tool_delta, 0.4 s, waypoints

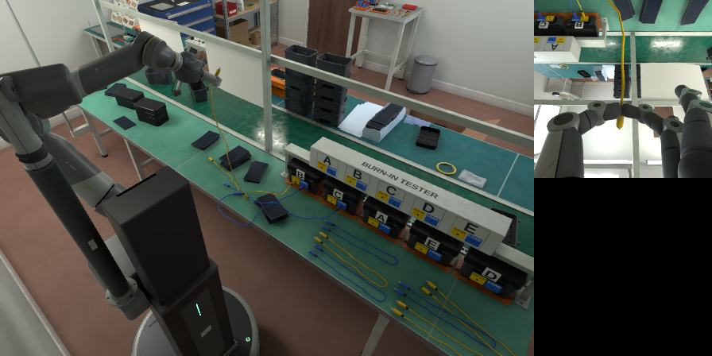R -207 539 1123, 52 62 59, -73 -3 68, 0, tips 0 -14 158, 30 94 176, 0 7 161, -30 94 177. Base. Camera 1868, -2 68 74, 100 3 0

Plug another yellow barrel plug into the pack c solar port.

R480514480497500498500t500504498i500503498m500494497r500503498 B500500500
